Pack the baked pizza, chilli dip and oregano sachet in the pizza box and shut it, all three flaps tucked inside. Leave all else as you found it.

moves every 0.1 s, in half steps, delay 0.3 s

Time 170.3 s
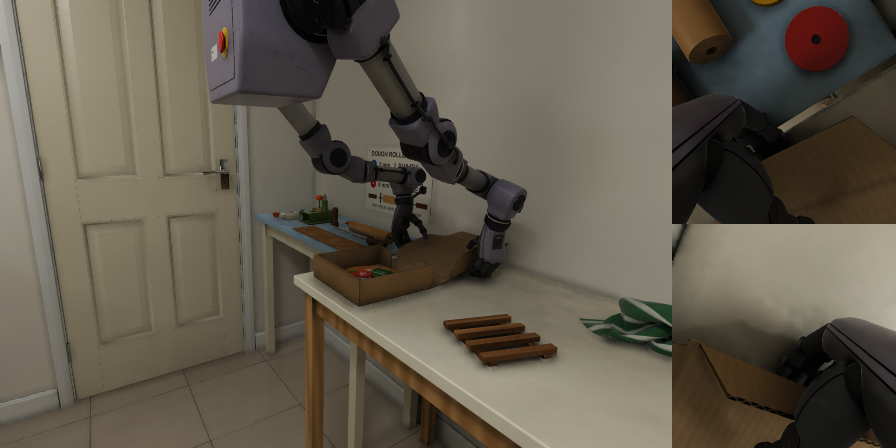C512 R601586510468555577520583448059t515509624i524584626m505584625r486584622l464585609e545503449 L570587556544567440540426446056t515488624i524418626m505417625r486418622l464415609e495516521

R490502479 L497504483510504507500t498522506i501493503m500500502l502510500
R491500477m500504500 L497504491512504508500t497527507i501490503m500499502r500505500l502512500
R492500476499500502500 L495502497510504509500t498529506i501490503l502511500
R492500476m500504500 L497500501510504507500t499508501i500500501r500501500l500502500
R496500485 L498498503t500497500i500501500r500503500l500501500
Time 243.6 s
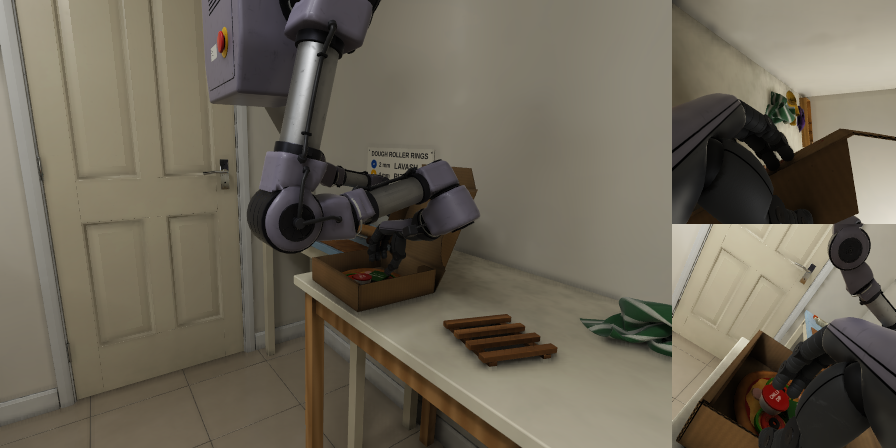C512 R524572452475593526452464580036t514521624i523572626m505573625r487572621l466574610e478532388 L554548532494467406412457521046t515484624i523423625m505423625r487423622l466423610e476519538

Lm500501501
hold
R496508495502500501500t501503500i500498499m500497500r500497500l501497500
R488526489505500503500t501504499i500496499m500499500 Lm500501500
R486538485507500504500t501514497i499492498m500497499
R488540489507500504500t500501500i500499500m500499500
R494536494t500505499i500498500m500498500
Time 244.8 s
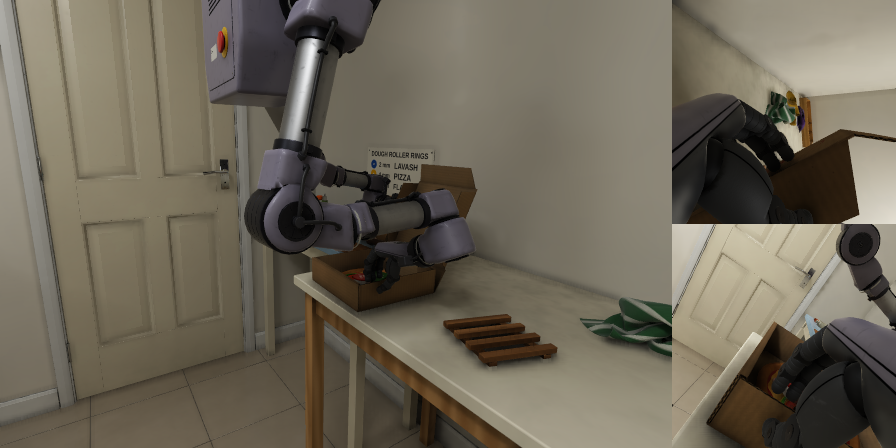C512 R521582449472591531453459578024t515529623i522567625m505569625r487570621l467571610e479531384 L554548532494467406412457521045t515484624i523423625m505424626r487423622l466423610e476519538

R500500500t500503500i500497500m500496500r500497500l501496500
Rt500505500i500496500m500494500r500496500l501495500
Ri500496500r500496500l501495500
Rt500504500i500496500m500494499r500496500l501494500
Rt500504500i500496500m500494499r500496500l501494500
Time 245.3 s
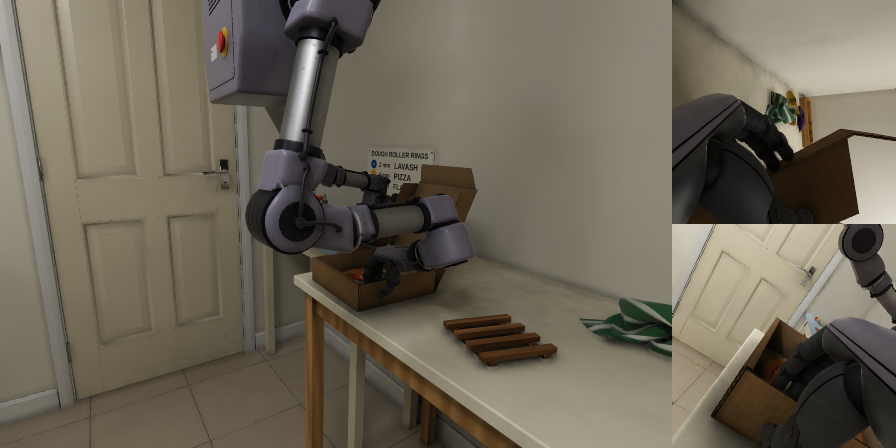C512 R521584449472591530453460579025t515527624i522567625m505567626r487567621l468568610e479531384 L554548532494467406412457521046t515484624i523423625m505423625r487423622l466423610e476519538

Ri500496500m500495500r500496500l501494500 Lm500501500
Rt500503500i500495500m500496500r500495500l501494500
Rt500504500i500495500m500496500r500495500l501494500
Rt500504500i500495500m500495500r500495500l501493500
Rt500504500i500495500m500495500r500495500l500498499 Lm500501500
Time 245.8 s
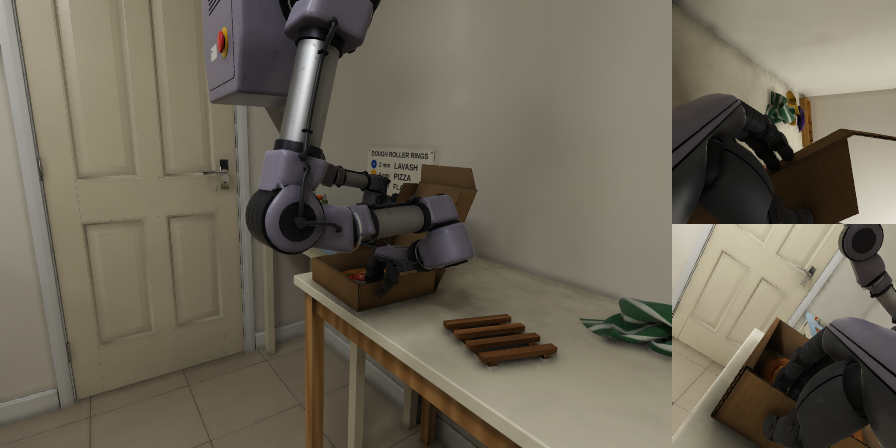C512 R521584449472591530453460579012t515532624i522561625m505559625r488561621l469559610e479531384 L554548532494467406412457521046t515484624i523423625m505423625r487423622l466423610e476519538

Rt500504500i500495500m500495500r500495500 Lm500501501
Rt500504500i500495500m500496500r500495500
Rt500506498i500497499m500498499r501494500
Rt502522491i499489495m500494497
Rt505536480i499482490m500490494r500494497l500498499
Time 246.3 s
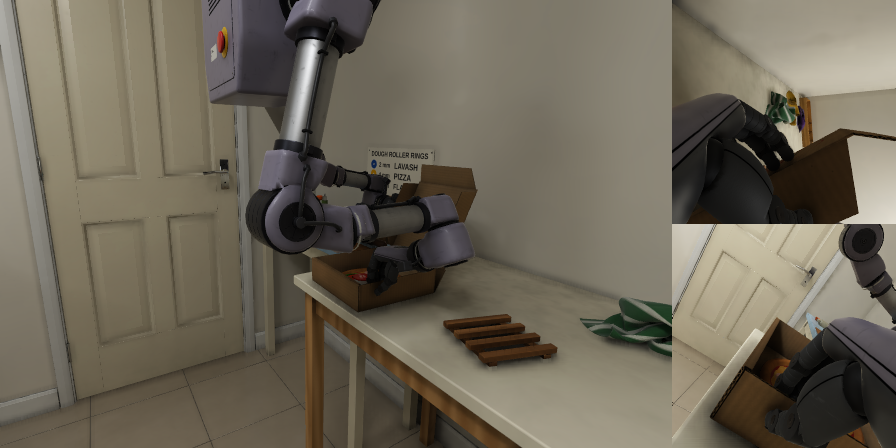C512 R521584449472591530453460578001t515537625i521554626m505553626r489554622l470557609e479531384 L554548532494467406412457521045t515484624i523423625m505423626r487423622l466423610e476519538

Rt506540476i498480489m500489493r501492496l500497499
Ri498479489m500488493 L496498495502500494500
R503498502r501493497l500498500 L489492488506500487500m500500499
R506498502t507537478m500487493r501492496 L482488480510500482500
R508498503 L479486478511500481500
R506500502l500497499 L477488480511500481500
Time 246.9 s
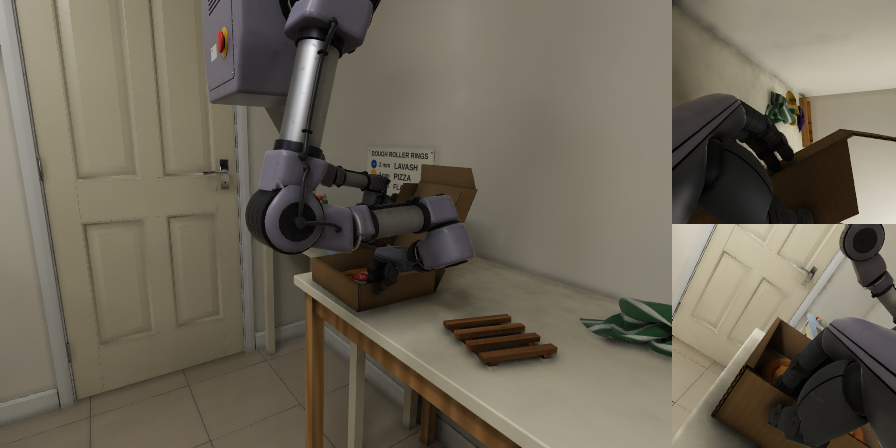C512 R521584449472591530453460578000t515540623i521553625m505552625r489552622l470556609e479531384 L554548532493468406411458520045t515484624i523423625m505423626r487423622l466423610e476519538

R506498502502504501500 L477488480511502481500
R506498502 L475490480511502481500
R506498502 L473490479511500481500m500501500
R506500502 L473494479511500481500
R506500502500502500500 L473494479511502481500
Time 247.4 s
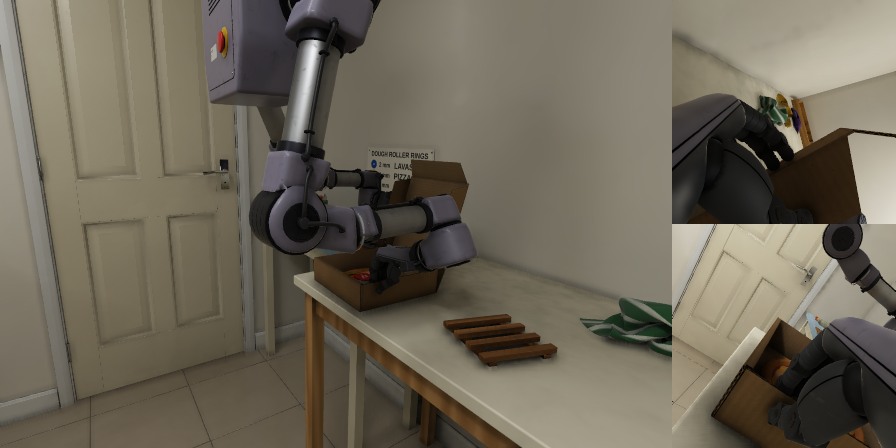C512 R523584450473591531453459579000t515540623i521553625m505552625r489552622l470556609e480532384 L548545526488480403405474517046t515484624i523423625m505423625r487423622l466423610e465525533

R506498502 L475496480511502481500
R506498502 L473496482511500481500
R504498501 L473498482509500480500
R504498501 L472500481509502480500
R506498502 L472502481511502481500
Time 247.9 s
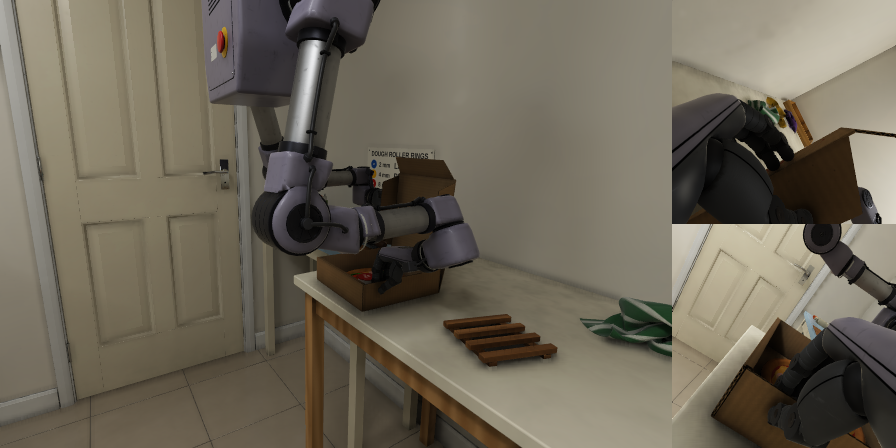C512 R524584450473591531454460579000t515540623i521553625m505552625r489552622l470556609e481532384 L541544521485492401402489516045t515484624i523423625m505423625r487423622l466423610e456528530

L473502482511500481500
R504500501 L475504483511500481500
L475506483511500481500m500501501
L475508483512500479500
R502498501 L474510485511500481500
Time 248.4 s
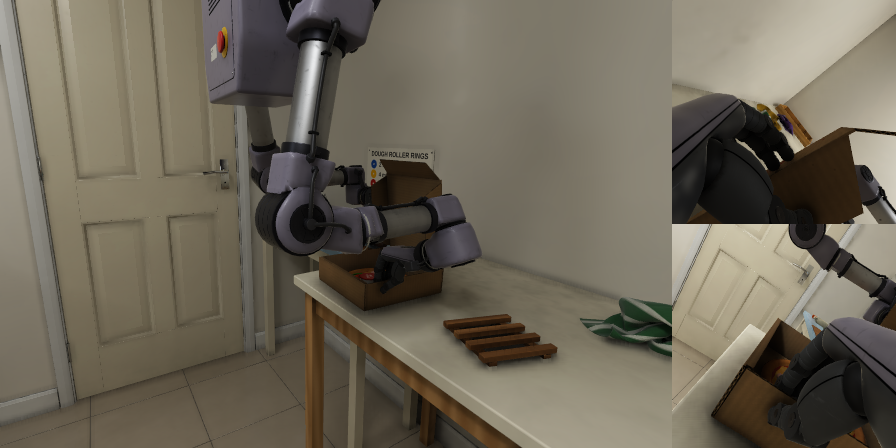C512 R525584450473591531454460579000t515540623i521553625m505552625r489552622l470556609e482532384 L534544516484504401401505516045t515484624i523423625m505423625r487423622l466423610e448530528

L476510486511502481500
L476510486511502481500
L477510487511500481500t499499500
L476510486511500481500m500501499
L481508489508500484500
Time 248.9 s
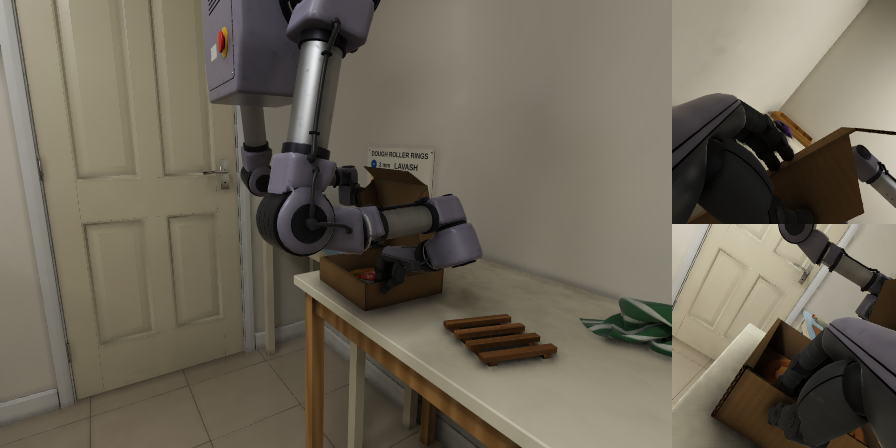C512 R525584450473591531454460579000t515540623i521553625m505552625r489552622l470556609e483532384 L527547513486517402404521518046t515484624i523423625m505423626r487423622l466423610e441531526

L490504493
Rr501491495l500498500
hold
Lt501499501
Rt503520492i499489496m500493497r500496498l500499499
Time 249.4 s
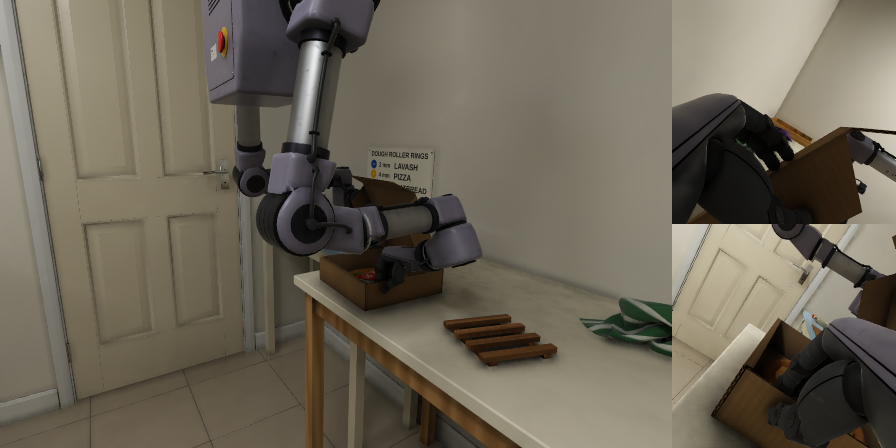C512 R526584450473591531454460579000t515540623i521553625m505552625r489552622l470556609e483532384 L523549510489525404407532519045t514483624i523423625m505423625r487423622l466423610e437531525

Rt500501500i500499500m500499500r500500501l500500499
Rt500499500i500501500m500501500r500501500l500501500 Lt501499500
R500500500500502500500l500501500
Rt500500499i500501499m500501499r500501499l500501500
Rm500501499r500501500l500502500 Lt501500499
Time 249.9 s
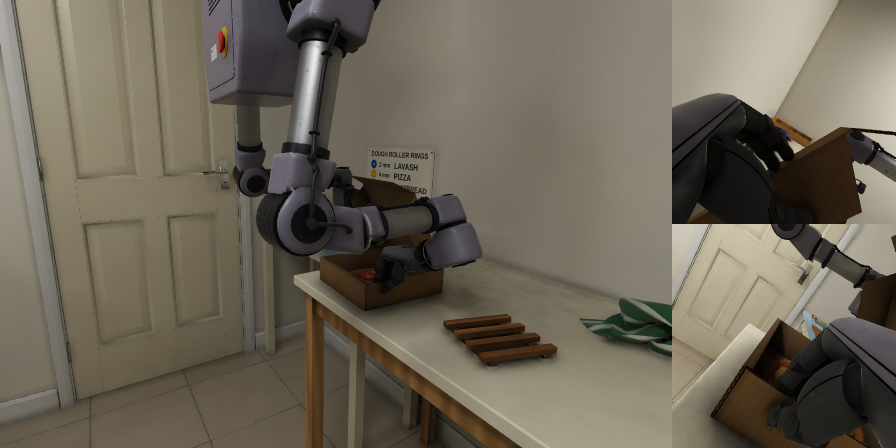C512 R526584450473591531454459579000t515538624i521553625m505552626r489553623l470557609e483532384 L523549510488525404407532519045t515483625i523423625m505423625r487423622l466423610e437531525

Rt500497500i500505500m500505500r499505500l499505500 Lm500502500
Rt500492500i501510500m500510500r499509500l498508500
Rt500487500i501512500m500512500r499511499l498508500
Rt500490500i501509500m500510500r499509500l498508500 Lt499500500
Rt500495501i500505501r499507500
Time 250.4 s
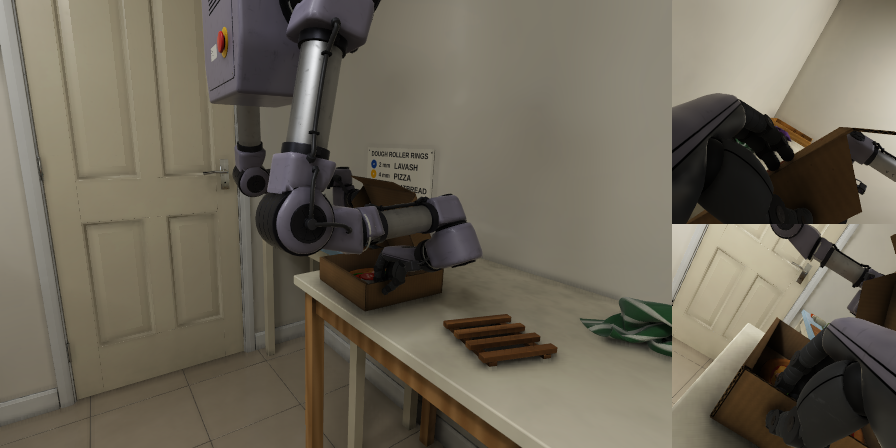C512 R526584450473591531454459579009t515534624i521559625m505558625r488558622l469562609e482532384 L523549510488525404407532519045t516483624i523423625m505423625r487423622l466423610e437531525

Rl500502500
R501488498
R501466498
R505454489t500498500i500503500m500503500r500503500l499503500
R511454476t500494500i501506500m500507500r499506500l499506500
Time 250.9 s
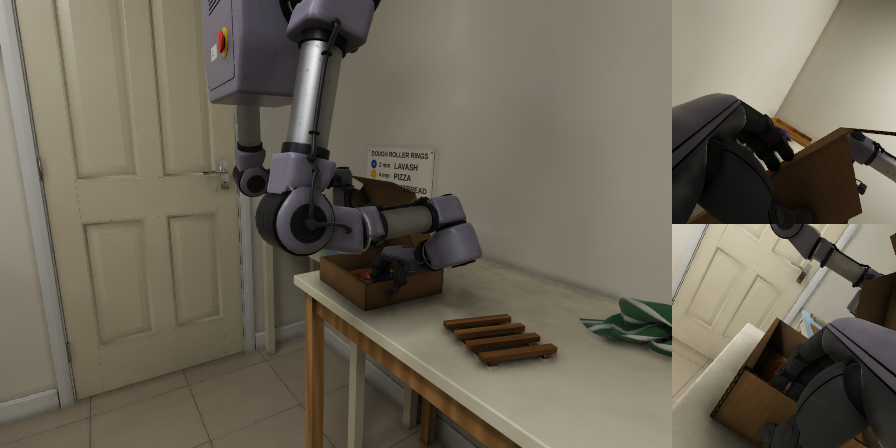C512 R526583450473591531454459579028t515525624i522568626m505568625r487568622l467569609e482532384 L523549510488525404407532519045t515483624i523423625m505423625r487423622l466423610e437531525

R524462458t500492500i501508500m500508500r499508500l498508500
R532470442m500506500
R538474441501502506500
R537478453499506512500
R535478477499508519500
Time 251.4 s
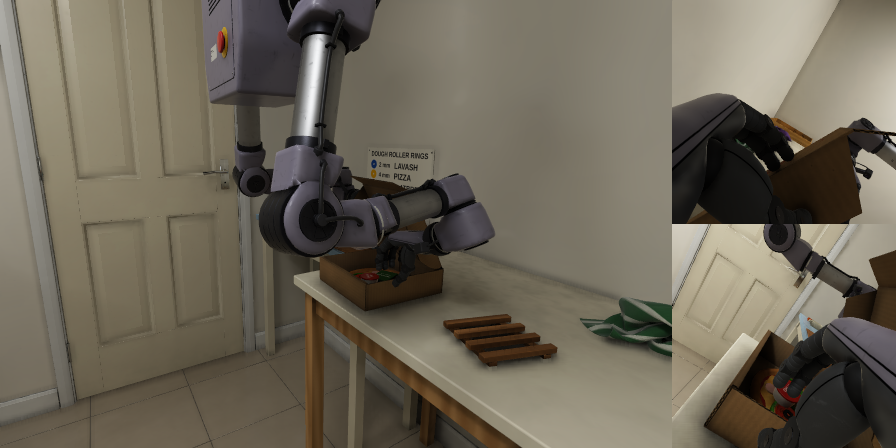C512 R529573444473591531454460579040t515519625i523575626m505575625r487575622l466576609e486530375 L523549510488525404407532519045t515483624i523423625m505423625r487423622l466423610e437531525

R531478501498510528500
R529478515499512533500 Lm500500499
R527480521498512535500
R525480520498512535500
R524478521498512535500 Lm500501500
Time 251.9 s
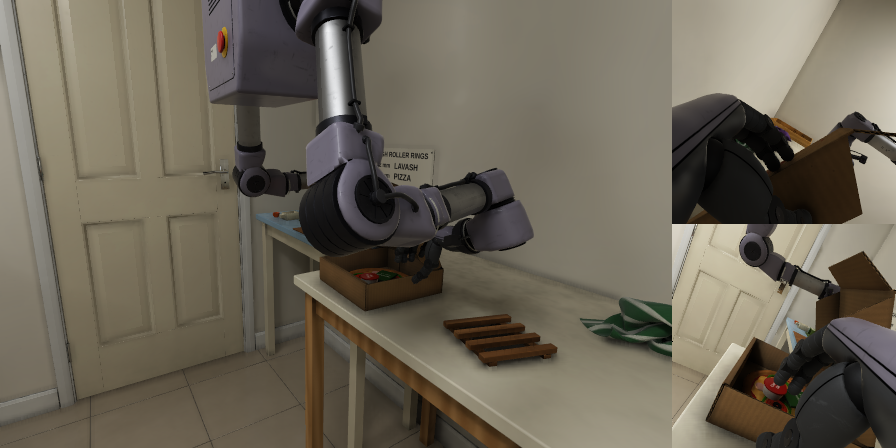C512 R538566438459585533469453583044t515517625i523577626m505577625r487577622l466577609e503524359 L523549510488525404407532519045t515483624i523423625m505424625r487423622l466423610e437531525

R524480521498514535500
R527480521498514535500
R525480520498512535500
R525480520498512535500 Lm500501500
R525480520496514534500 Lm500501501
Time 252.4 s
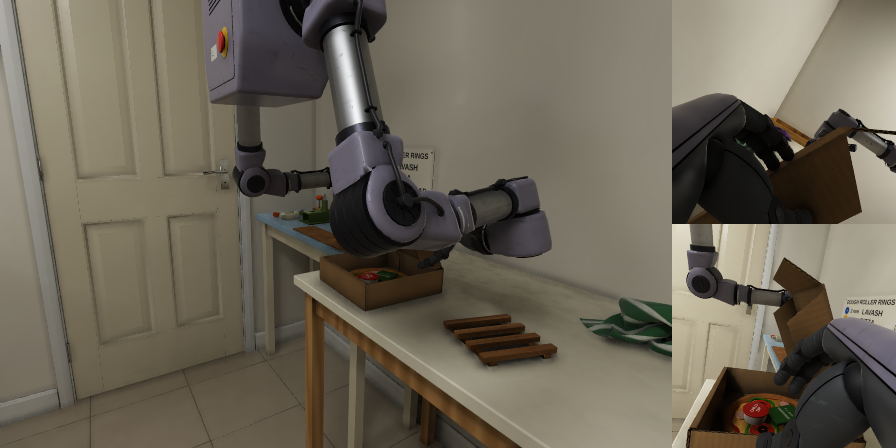C512 R543561443440571537492449585044t515517625i523577626m505577625r487577622l466577609e509526363 L523549510488525404407532519045t515483624i523423625m505423625r487423622l466423610e437531525

R525480520496514534500
R525480520498512535500
R523480520498512535500
R523480520498514535500
R524480518498514535500
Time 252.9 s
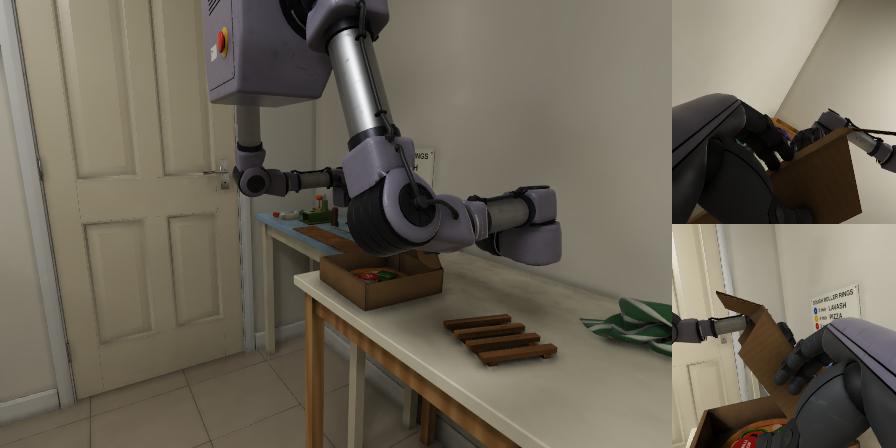C512 R550554449424548544520453586044t515517625i523577626m505577625r487577622l466577609e516527368 L523549510488525404407532519045t515483624i523423625m505423626r487423622l466423610e437531525

R524480518497514537500
R523480520496512534500
R516486516498510528500 Lm500501499
R509492508500506514500
hold
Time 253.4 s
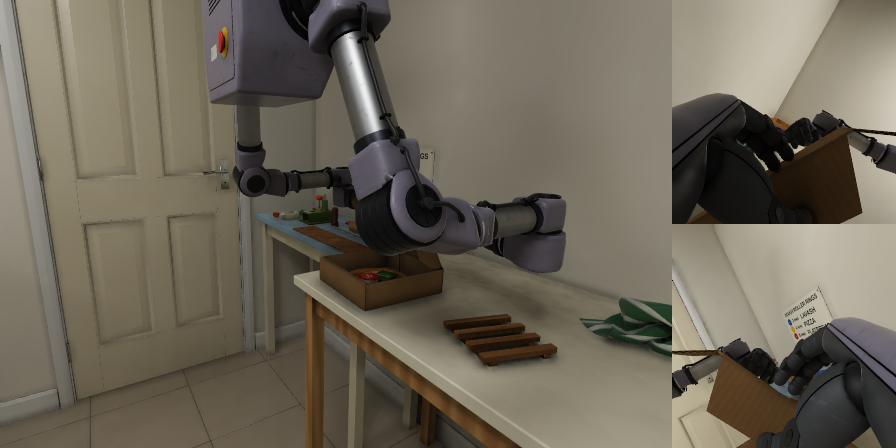C512 R556548454418524552543464583044t515517625i523577626m505577625r487577622l466577609e518527371 L523549510488525404407532519045t515483624i523423625m505423626r487423622l466423610e437531525

hold
hold
R487502515497494498500
R475504534495488497500
R466504547496484495500
R465506544496484495500 L498502499
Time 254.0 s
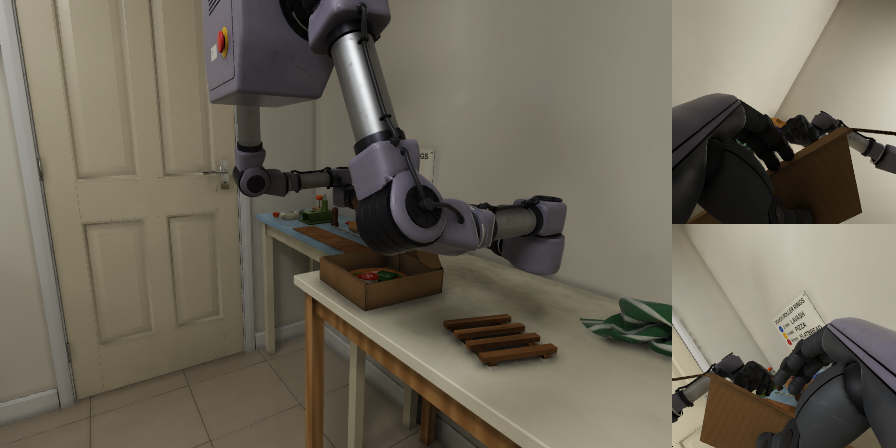C512 R557547455418519554547467582044t515517625i523577626m505577625r487577622l466577609e518528372 L523549510488525404407532519045t515483624i523423625m505423625r487423622l466423610e437531525

R463510533498488492500 L498504492502500497500
R461514522502494487500 L495506487506500492500m500501500
R464516507508498481500 L490512483507500486500
R469520496512500479500 L482518483510500482500
R475520490512500479500 L480520484512500479500
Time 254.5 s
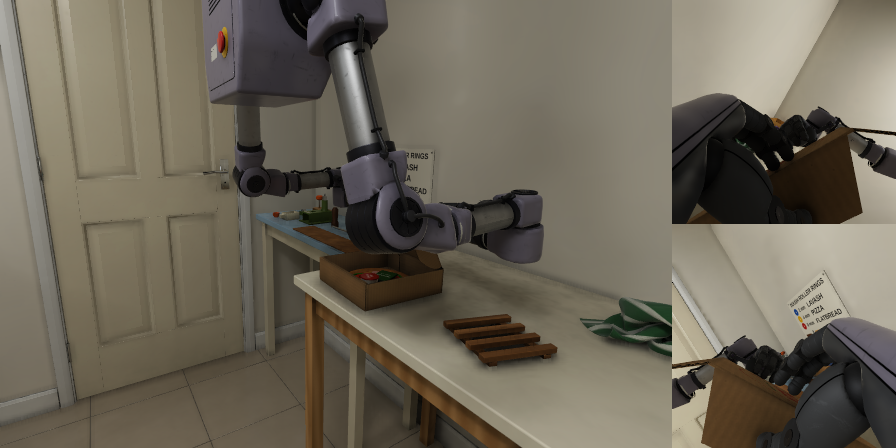C512 R548549465413524543535468588044t515517625i523577626m505577625r487577622l466577609e513532384 L523549510489526404408533520045t515484624i523423625m505423625r487423622l466423610e437531524

R476522489512500479500 L477520487513500477500
R477524487511500476500 L477522487513500477500m500500501
R476526486513500477500 L477526487512500479500
R475528483512500479500 L475530488512500479500
R479530481511500481500 L474530492511500481500
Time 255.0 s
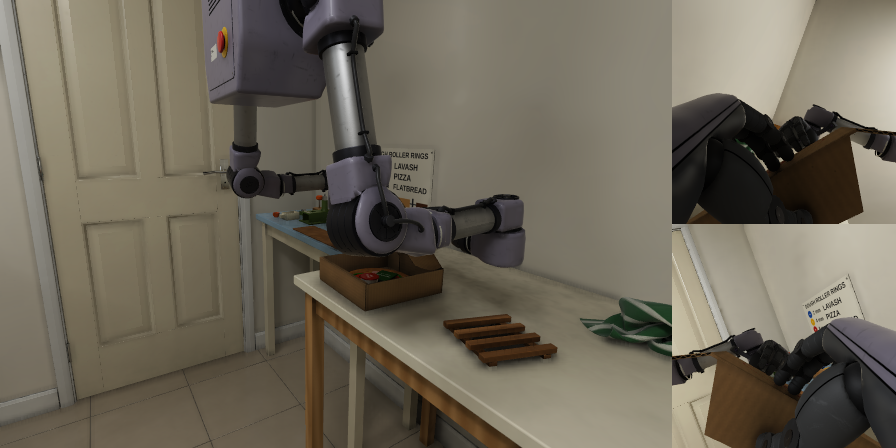C512 R541554464419536546527453584045t515517625i523577626m505577625r487577622l466577609e507533382 L518554506494536407415546524045t515484624i523423625m505424625r487423622l466423610e432531521

R484532474506500487500 L469532499507502486500t500498501
R489532471502498494500 L468532508t500499500
R493522478501498498500 L478520507501500498500m500500499
L491508503
R501500498500500500500 Lt500501500
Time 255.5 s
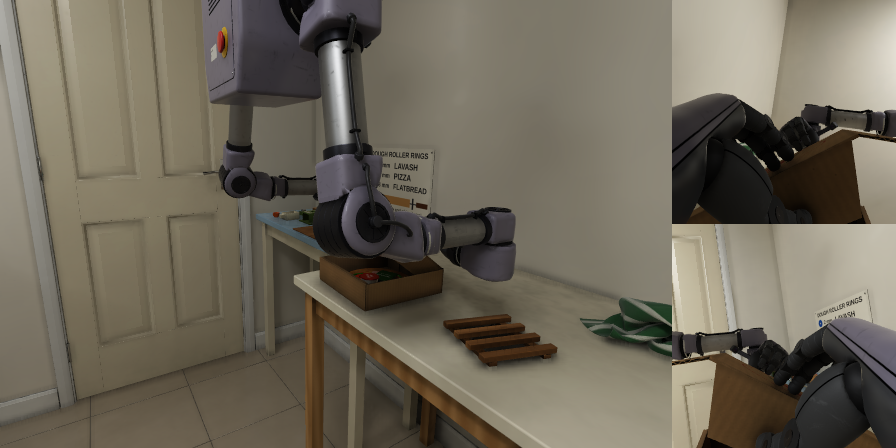C512 R536562459425544550519443580045t515517625i523577626m505577625r486578622l466577609e503532378 L512562505500545411423557529045t515483625i523423625m505423626r487423622l466423610e427530521

Rr500498500
hold
Rr500498500
hold
L500498500
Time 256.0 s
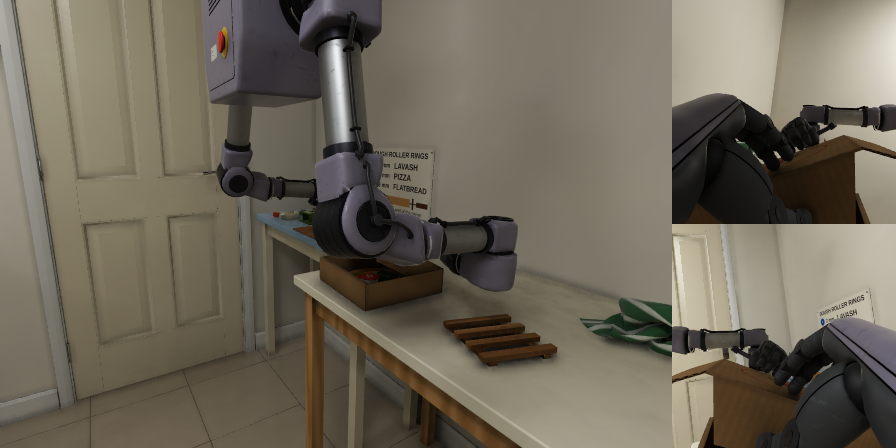C512 R536564457425545549518442580045t515517625i523577626m505577625r486578622l466577609e503532377 L510564505501545411423557528045t515483624i523423625m505423625r486423622l466423610e426530521

Rr500498499
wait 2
R504480491t500497500i500503500m500503500r500501500l499503500
R510460482t500493500i501507500m500506500r499506500l499504500
R515456481496504502500t500490500i501510500m500510500r499510500l498508501 L501500498
R514466490494508506500t500489500i501511500m500511500r499512500l498510500 Lr500501500
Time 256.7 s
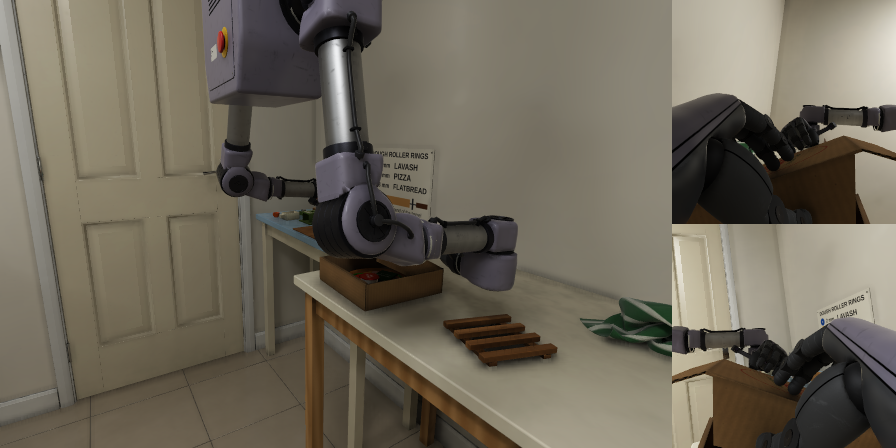C512 R536564457425545549518442580045t515517625i523577626m505577625r487577621l466577609e504532377 L510564505500545411423557528045t515483624i523423625m505423625r486423622l466423610e426530521

R515480503489512509500t500489500i501511500m500511500r499512500l498510499
R518494512482518512500t500491500m500508500l499507498 Lr500501500
R521504522478522514500t500495500
R519508525477524516500
R520510528477526516500
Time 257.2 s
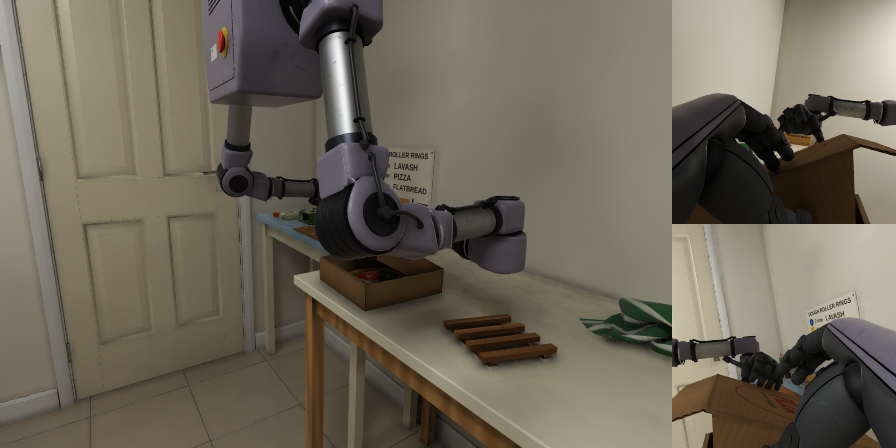C512 R540555455427545552528451582076t515501625i525593626m505592625r485593621l463591608e504529369 L510564505501545411423557528045t515483624i523423625m505423625r486422622l466423610e426530521

R521510526477526516500 Lr500502500
R521510526477526516500
R521510526474526516500
R520510528474526516500
R520510528475524515500
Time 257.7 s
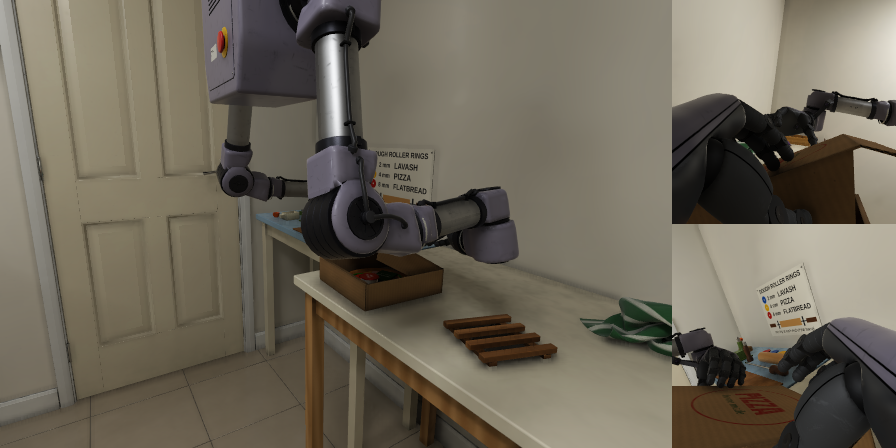C512 R546558462432546558552474581079t515499625i525594626m505594625r485594621l462593607e499530373 L510564505501545411423557528045t515483624i523423625m505423625r487423622l466423610e426530521

R520510528475526515500
R523510527475526515500
R521510526477524516500
R521510526477524516500
R520510528475526515500
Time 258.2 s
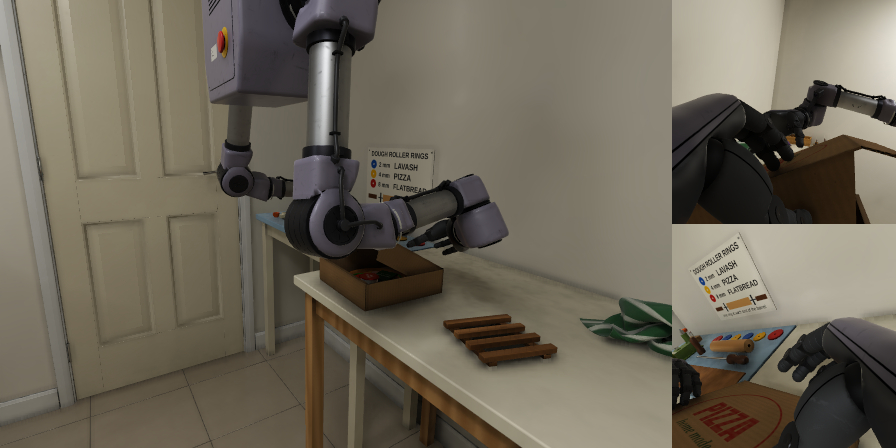C512 R551560468438549562570498571079t515499625i525594626m505594625r485594621l462593607e493533382 L510564505501545411423557528045t515483624i523423625m505423625r487423622l466423610e426530521

R520510528475524515500
R516512523478520514500 Lr500501499
R514516519482518512500
R508522513487514508500
R503528509490508508500
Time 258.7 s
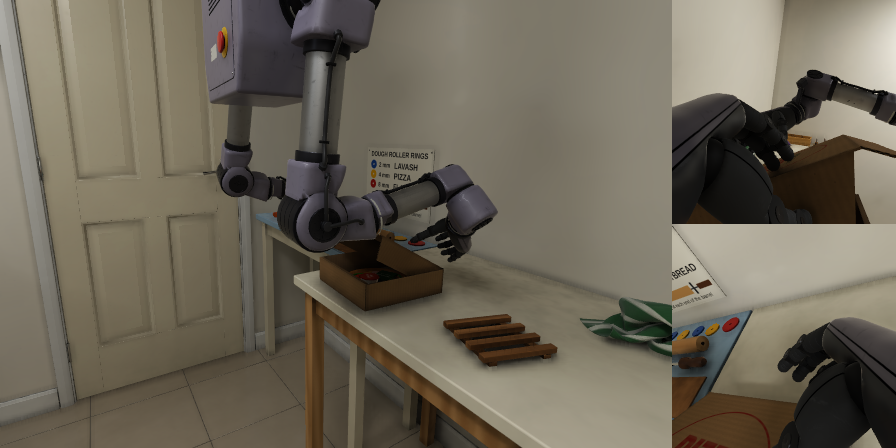C512 R557563475445553564582522553079t515499625i525594626m505594625r485594621l462593607e488534399 L510564505500545411423557528045t515483624i523423625m505423625r487423622l466423610e426530521

R501530503494504506500
R498530499498502503500t500499500i500501500m500501500r500501500 Lr500501500
R493528493498504506500
R490520493499504509500 L499500502t500502500i500498500m500498500r500498501l500498500
L493492514t500505500i501495500m500494500r499494501l499494500
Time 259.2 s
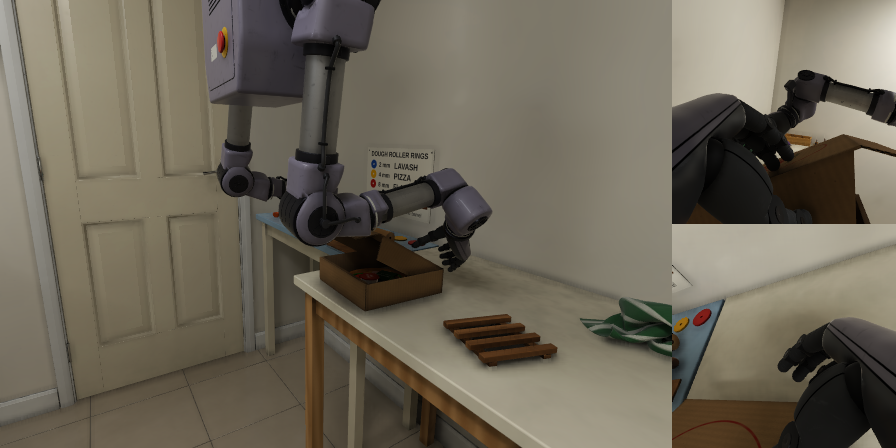C512 R559570478446555564584533543079t515499625i525594626m505594625r485594621l462593607e487534408 L510564505501545411423557528045t515483624i523423625m505423625r487423621l466423610e426530521

L483484529t500509500i501491500m500491500r499491500
R499500502500500500500 L470482540t500511500i501489500m500490500r499489500l498493500
L462486542t500512500i501489500m500489500r499489500l498493499
L449490540498498503500t500512500i501489500m500489500r499489500l498491498
L439496533494496508500t500511500i501490500m500489500r499490500l498492497
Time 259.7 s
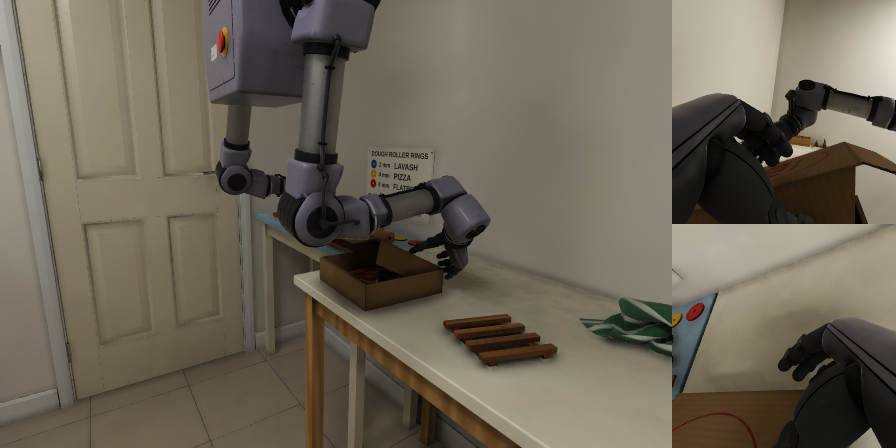C512 R558573477445553565583537541081t515499625i525594626m505595625r485595621l462593607e487534407 L506561511500545411423557529061t515491624i524415625m505415625r486415622l464416610e423528526

R498502499t499500499 L444498511489490517500l499494498
R498502499 L458498486482486524500l499496498
L467496473479482527500l500498500
R498500499499500497500 L470496473481482528500l500498499
R498500499 L469496474481482528500l500499500
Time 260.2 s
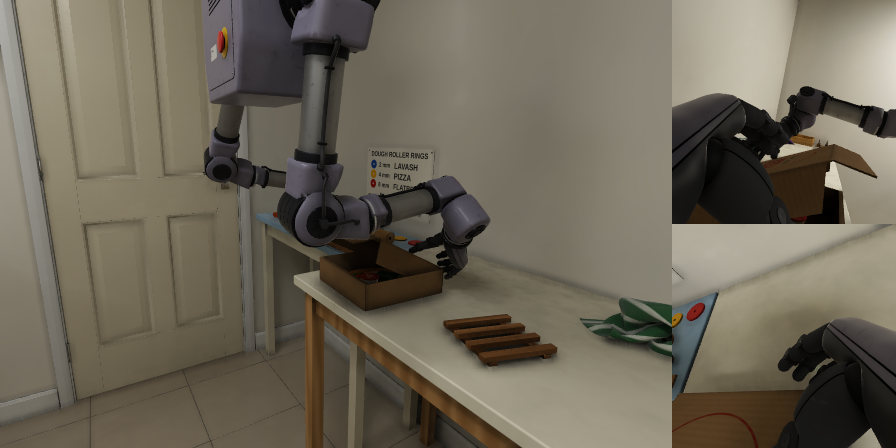C512 R557573477445553565583537541081t516499624i525594626m505595625r485595621l462593607e487534407 L494560516502539408416550519090t514506624i525401625m505401625r485401622l462405607e410520533

L469496472480482530500l500499500
R498502499501500498500 L469496472481482528500l500499500
L469496472481482528500
R498502499501500498500t498499501 L467498473481482528500
L467496473481482528500
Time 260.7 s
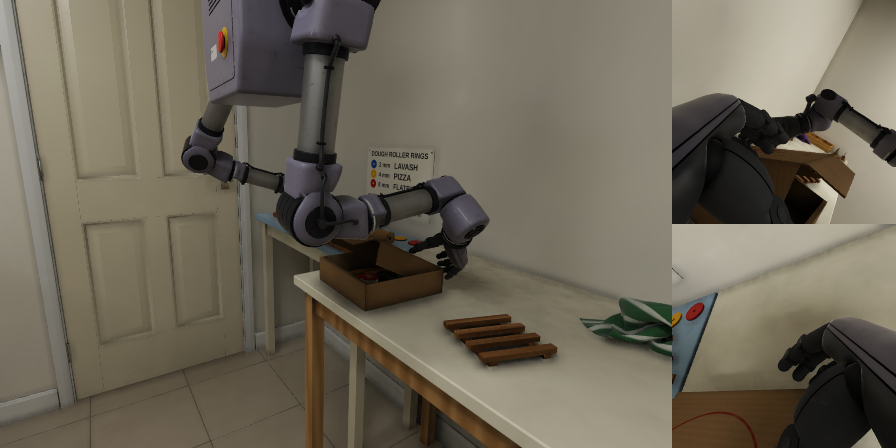C512 R557573477446554565584536541080t516499624i525594626m505595625r485595621l462593607e486534407 L486558508509524403404528498090t515506624i525401625m505401625r485401622l461403606e396512531

R497502501499500497500 L469496472480482530500
L469496472480482530500
R497500501501498498500 L469496472481482528500
R500500500501498498500t499499499 L467494470481482528500
L469496472481482528500
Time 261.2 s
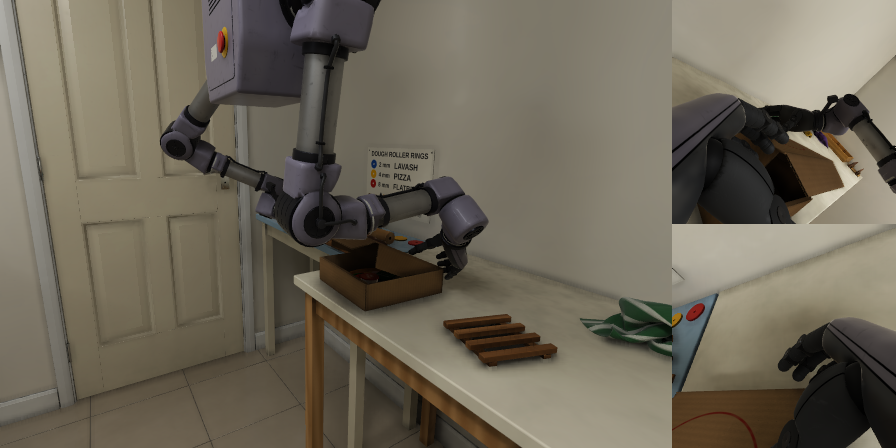C512 R557573477446554565584535541081t515499625i525594626m505595625r485595621l462593607e485534407 L479556501520511403402501480090t515506624i525401625m505401625r485401622l461403606e384503528

R498502499499500497500 L467496470481482528500
L470494470481482528500
R498500499501500498500t499500500 L471494468481482528500
R500500500501500498500t499500500 L482494466483486529500
L492492458483488529500
